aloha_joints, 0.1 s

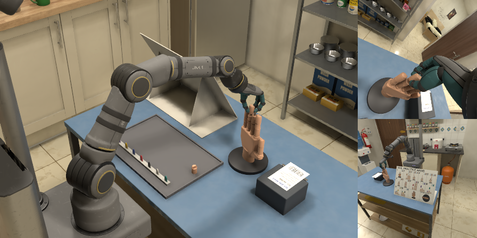R joints -14 33 -19 75 -14 38 38, 641 -35 217, 5 -2 -100, 87 -48 5, 10, tips 12 27 104, 20 49 105, 5 50 105. Torso joints 574. Base. Camera -349 -849 1111, 52 62 -59, 77 -64 0
[-0.239, 0.576, -0.324, 1.315, -0.242, 0.670, 0.670, 0.12, 0.012, 0.027, 0.104, 0.020, 0.049, 0.105, 0.005, 0.050, 0.105, 0.574, 0.000, 0.000, 0.000]

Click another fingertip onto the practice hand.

[-0.272, 0.578, -0.351, 1.330, -0.280, 0.655, 0.701, 0.00, 0.014, 0.039, 0.100, 0.019, 0.042, 0.103, 0.005, 0.045, 0.103, 0.574, 0.000, 0.000, 0.000]
